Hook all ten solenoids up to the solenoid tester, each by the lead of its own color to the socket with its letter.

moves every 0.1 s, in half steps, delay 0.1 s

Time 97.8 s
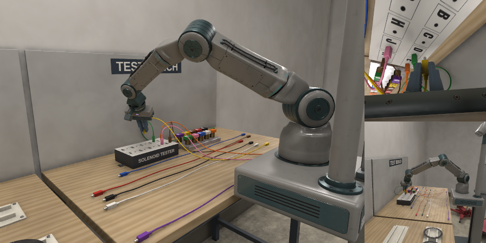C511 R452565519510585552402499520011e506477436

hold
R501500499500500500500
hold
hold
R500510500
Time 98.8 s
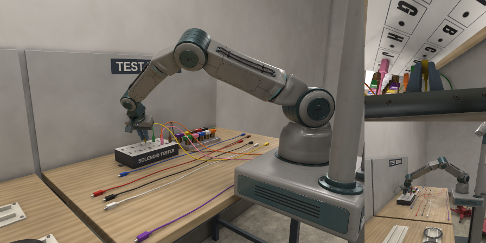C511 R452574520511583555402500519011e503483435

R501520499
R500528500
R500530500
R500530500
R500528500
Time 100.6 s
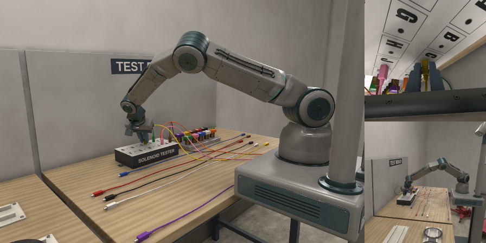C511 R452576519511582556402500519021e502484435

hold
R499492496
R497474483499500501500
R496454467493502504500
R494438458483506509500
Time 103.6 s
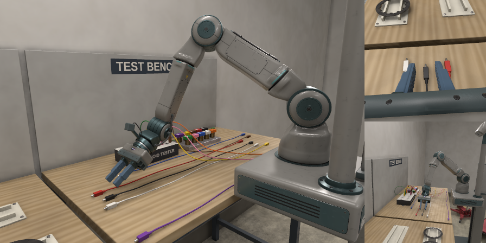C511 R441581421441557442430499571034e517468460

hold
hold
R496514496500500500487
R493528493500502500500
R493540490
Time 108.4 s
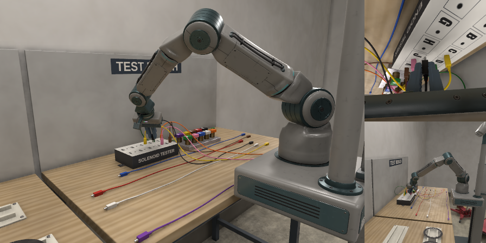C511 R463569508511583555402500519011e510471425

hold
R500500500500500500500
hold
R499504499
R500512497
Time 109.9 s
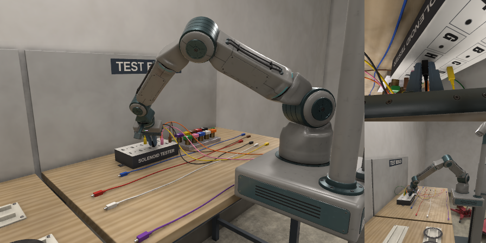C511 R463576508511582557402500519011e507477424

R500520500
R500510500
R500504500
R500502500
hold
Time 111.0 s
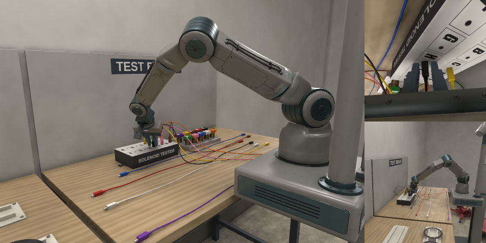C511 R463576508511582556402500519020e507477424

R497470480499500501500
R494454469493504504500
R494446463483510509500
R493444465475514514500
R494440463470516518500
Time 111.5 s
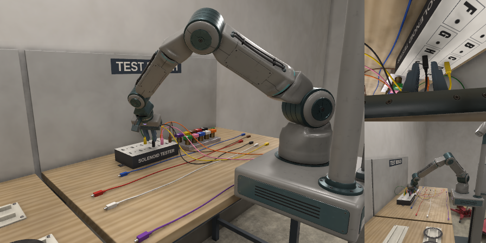C511 R462568503510585551402498522020e511470424

R493440459468518519514
R491442455468518519500
R483454452468518519500
R476474442468518519500
R467496439468518519500
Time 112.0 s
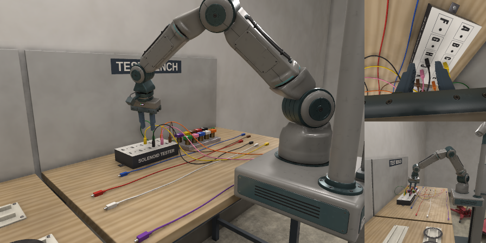C511 R460554492501597525408491538034e522456431

R464514439468518519500
R463524444469518520500
R463532446469518520500
R463536446469518520500
R463542449468518519500
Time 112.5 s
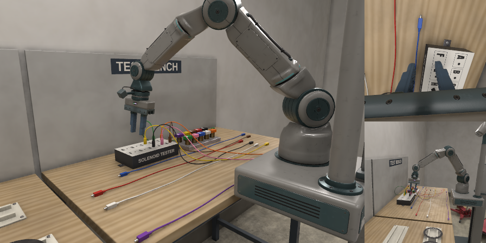C511 R451557477486599499417489555034e524455437

R466546452468518519500
R470552459468518519500
R476558468469518520500
R486566480469518520500
R493564490470516518500
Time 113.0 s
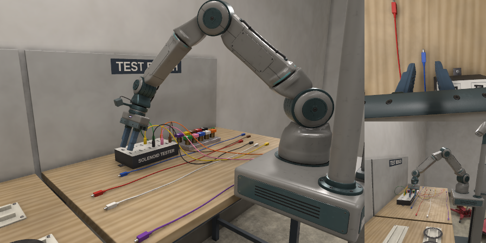C511 R442569466469592476429494570034e521459447

R499556499475514517500
R500540500483510511500
hold
hold
hold
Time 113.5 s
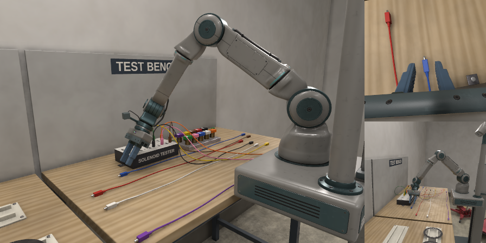C511 R441581464456582465437500578034e520465461

hold
hold
hold
R499516499499500501489
R494532497
R494544497500500500500
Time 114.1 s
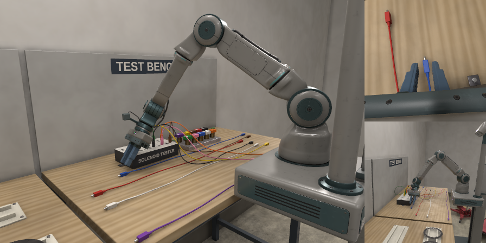C511 R441583464455582464437500578023e519466462

R494542497
R499536499
R500526500
R501514501
hold
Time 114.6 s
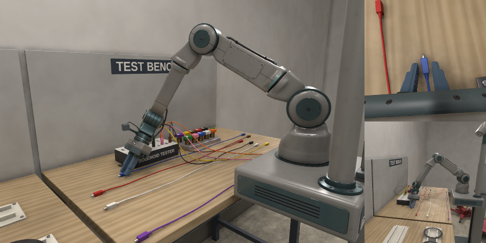C511 R440591464455582464437499578023e516472465

R500506500
R500506500500500500477
hold
R500506500
hold
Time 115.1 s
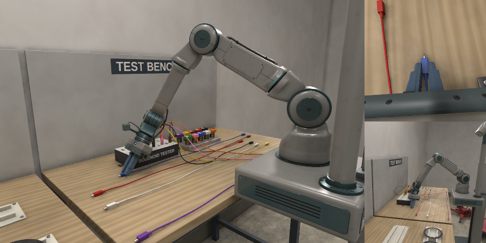C511 R441591463455582464437500578011e516472465

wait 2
R503488506507498496500
R507470510513496493500
R511450514521492487500
R514442520528490483500
R510440530531488480500
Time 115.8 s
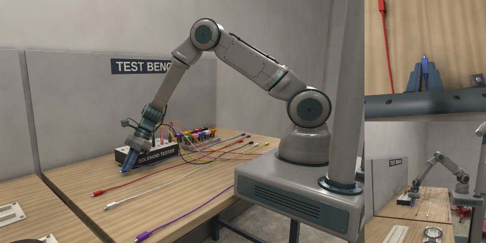C511 R442587465460586469435497576011e517468459

R509444537532488479500
R506448545532488479500
R504450547534486480500
R503452548534486480500
R502454549534488480500
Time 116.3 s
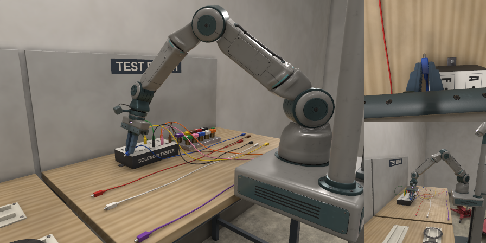C511 R444573475478597492425489566011e517463442

R500456551534488480500e483518455
R502458552534488480500
R502458552534488480500
R500458554534486480500
R499460555532486479500
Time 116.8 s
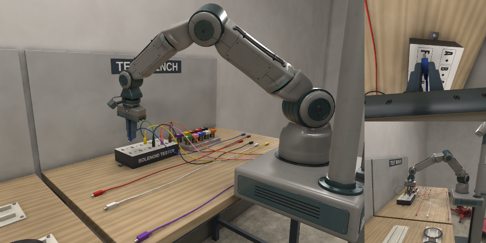C511 R444561488495598519416485553011e513466432

R499462555532488479500
R500464557534488480500
R499464558534488480500
R499474561534486480500
R500488559534488480500
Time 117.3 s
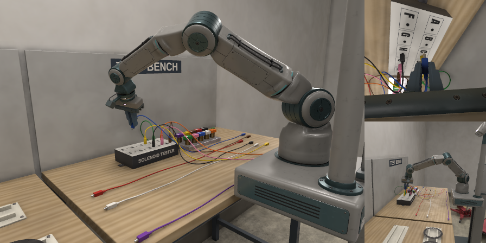C511 R444551502508588546409488539011e509473428

R502518544532488481500
R499544524532486481500
R499564510534486480500
R500566503532488481500
R501560499527490484500
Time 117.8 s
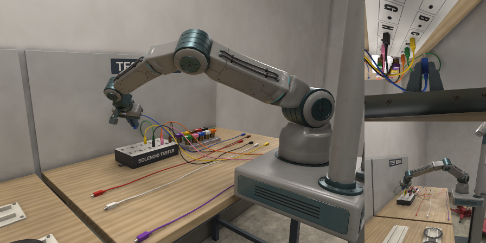C511 R444557512515570570403495525011e502487421

R501548499520492489500
R500528500
R501510501503498497500
hold
R500500500500500500500
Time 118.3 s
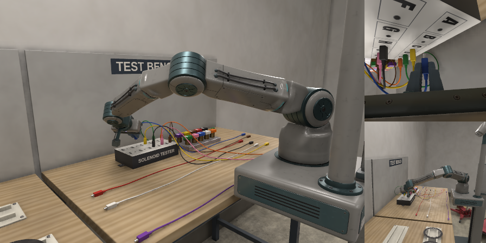C511 R444567512516557581402500519011e499500415

hold
R500500500
R501504501
R501518501
R500530503
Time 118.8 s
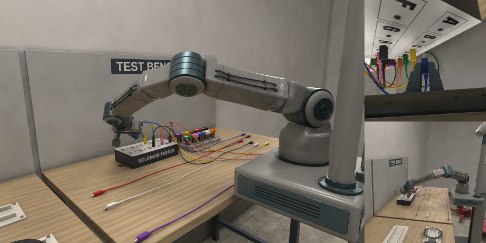C511 R444567512516557581402500519011e499500415

R500528503
R501520501
R500516500
R500518500
R500522500
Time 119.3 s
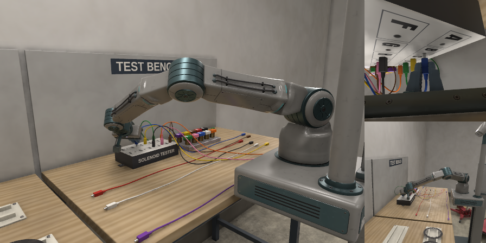C511 R444573512516557581402500519011e498504415

R500530500
R500532503
R500532503
hold
R500522503
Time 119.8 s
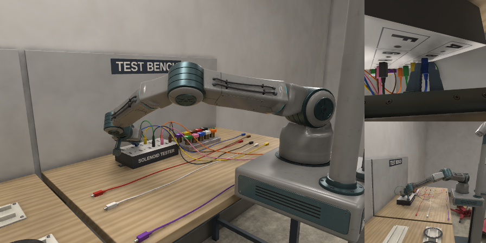C511 R444575512516556582402500519011e497506415

R500512503
R500504503
R500502503
hold
hold
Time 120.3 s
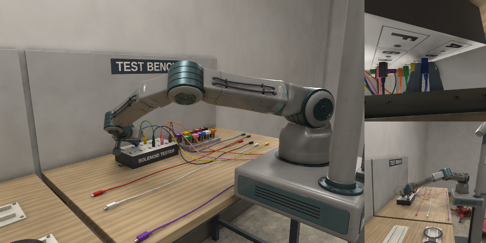C511 R444575512516557581402500519011e497505415

R501502501500500500510
R501502501500500500509
hold
hold
R499494493
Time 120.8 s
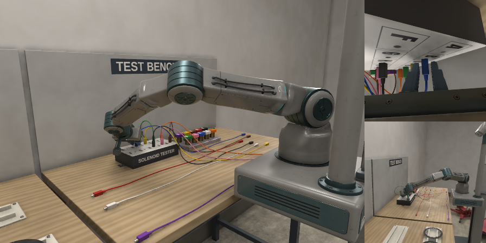C511 R444575512516557581402500519020e497505415

R496482476
R491466455494500503500
R487456439486504509500
R486448429475506514500
R486444421469508517500
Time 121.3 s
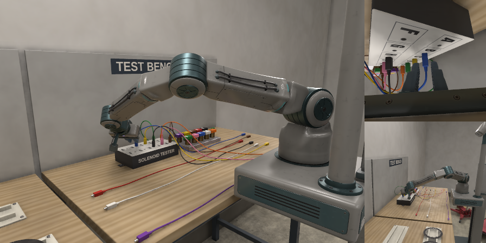C511 R442570504515561578402499520020e499499412

R490446414465508519514
R500462404465508519500
R511476401465508519500
R519488398465508519500
R522494398465508519500
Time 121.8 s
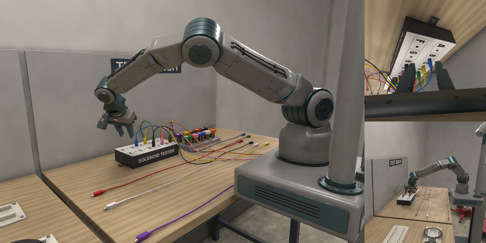C511 R441559482508582557405490528034e509478410

R525500398465508519500
R528502398463508517500
R531502398463508517500
R531504401465508519500
R531504398465508519500
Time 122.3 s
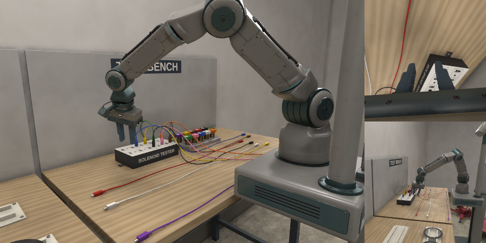C511 R447559456497596529409485539034e522461409

R532506399465508519500
R532506399465508519500
R532506399465506519500e545460517
R531506401465506519500
R531508401465508519500
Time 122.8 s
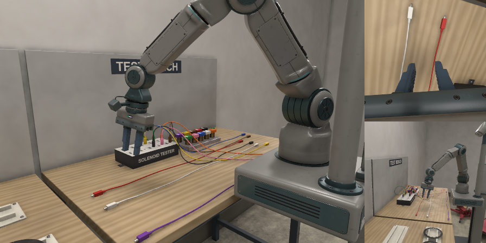C511 R455560430481598500415484549034e534449412

R531510401463508517500
R532510402465508519500
R528510409469506517500
R525510418470506516500
R521510431473504513500
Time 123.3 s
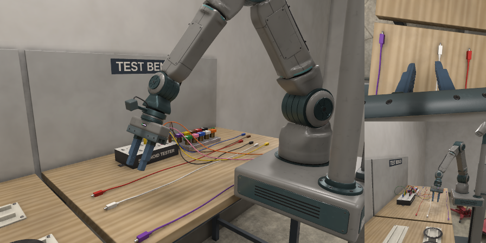C511 R463563405465590474421487559034e541443421

R520508443477504511500
R520508446480504509500e491504494
R518512442479504510500e494508455
R520520426473506513500e487518419
R522532418469508517500e474532412
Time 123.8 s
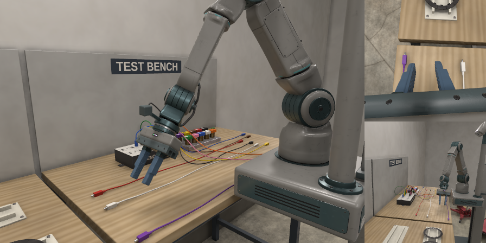C511 R469565389456579458424492564034e540443425

R518546431468508519500e453550420
R511560455472508517500e433568439
R503560480477506514500e432570461
R503550494483504511500
R501528501489502506500
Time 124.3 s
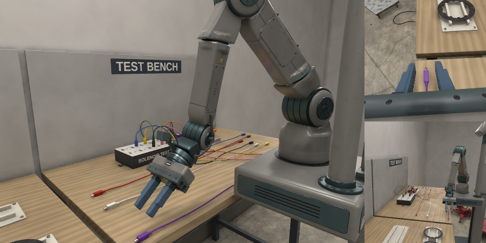C511 R472577375443561444429498570034e527456407

hold
hold
hold
hold
R499514499500502500487
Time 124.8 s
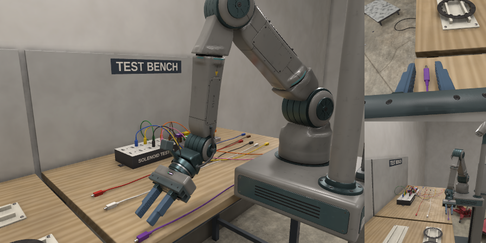C511 R473581375441556442430500571034e523461407

R497530497
R496542496500502500500
R497542497500502500500
R500534500
R500524500
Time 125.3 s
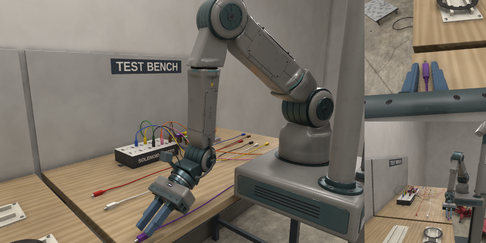C511 R472589374440556443431500572021e518467404

R500512500
hold
hold
R501504501500500500479
hold
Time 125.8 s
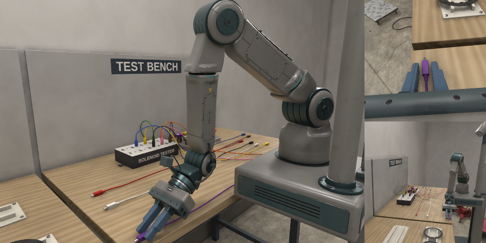C511 R472591374440556443431500572021e516470403

hold
hold
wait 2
R504480507507500496500
R510458518511498494500
R509436542518494490500
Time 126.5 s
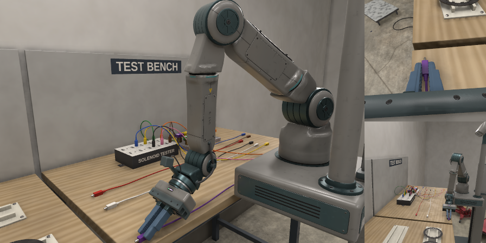C511 R472590375441557443431500572011e517469404

R503434568525492486500
R495440591530490484500
R492450602531488483500
R486458608531488483500e546452568
R483464605531490483500e538464558
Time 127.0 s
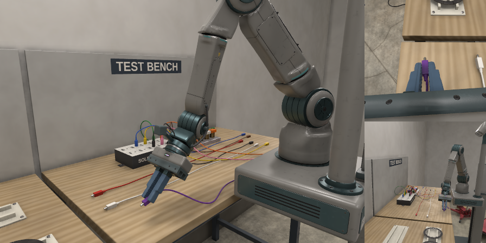C511 R473575392452574453425493566011e532449418

R483468602530490484500e531476534
R483468602528490486500e524484513
R485470603530490484500
R485470606531490483500
R483470613532490481500
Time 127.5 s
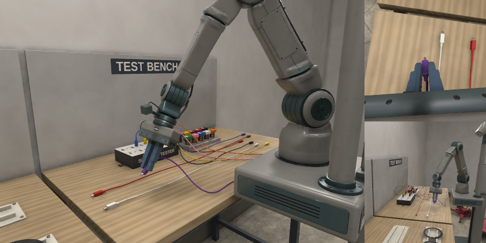C511 R468566418466589470418488557011e540443425

R482470617534490480500
R482472617534490480500
R482472617535488481500
R481474619534488483500
R481472619534488483500e458532486
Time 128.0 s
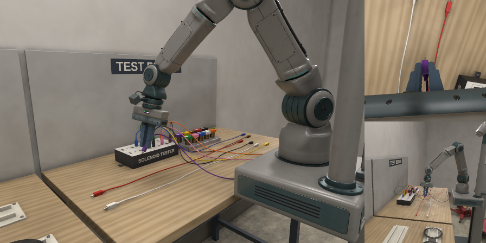C511 R463559447483598495412487545011e536446421

R481474619532490481500
R479476617534488480500
R479480620535488481500
R481482622534488483500
R481496616534490483500
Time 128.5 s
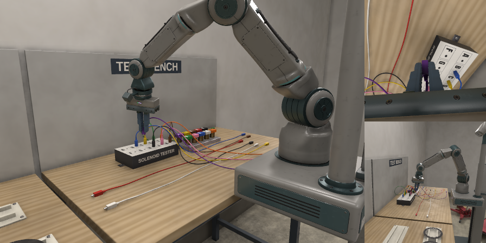C511 R458552477498597522406491532011e524455420

R483518610534490483500
R486548582531490483500
R492572542528490486500
R497580508523492489500
R499568496517494491500
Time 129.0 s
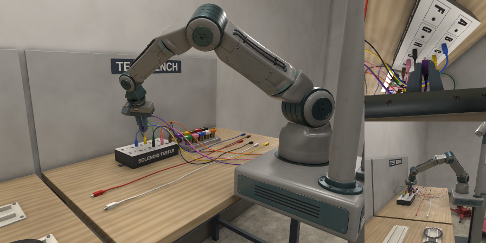C511 R455559501509587548403498522011e511471421

R501544499510496496500
R503522500
hold
hold
hold
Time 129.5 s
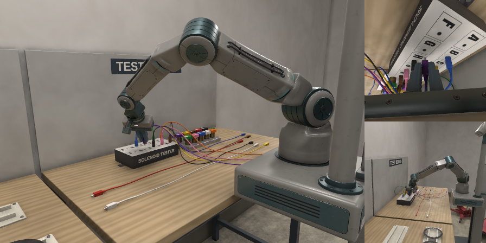C511 R455569500511583555402500519011e507479417

R499508499
R499516499
R499520499
R500518500
R500516500
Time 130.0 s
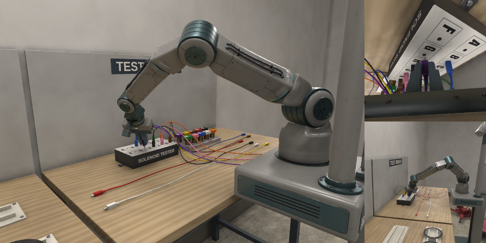C511 R454572500511583555402500519011e506481417

R500518500
R500520500
R500526500
R499528501
R499528501
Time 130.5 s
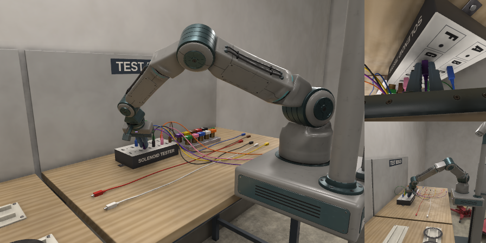C511 R455576500511582556402500519011e505483416

R499526501
R499524501
R500514500
R500504500
R500502500
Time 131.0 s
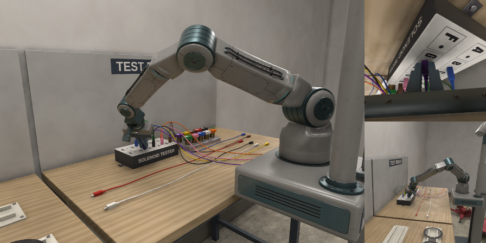C511 R455576500511582556402500519011e504484416

hold
hold
R500502500500500500510
R500502500500500500509
hold
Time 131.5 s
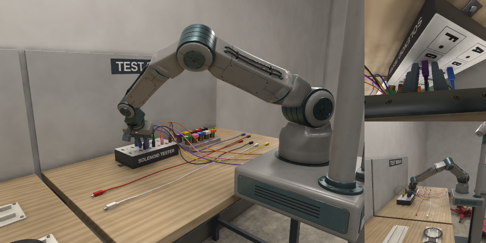C511 R455576500511583555402500519021e505483417

hold
R499488493
R496468482
R494450469493502504500
R494442463482506510500
R494440460472510514500
